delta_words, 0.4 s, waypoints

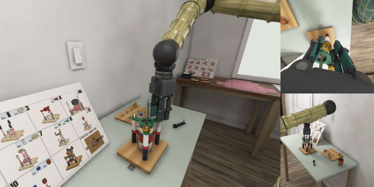R 85 253 451, -1 100 -1, 50 -1 -87, 35. Base. Camera 423, 1 35 94, 100 -3 0

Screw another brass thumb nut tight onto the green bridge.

R away 1 cw 5 close 15 B500500500
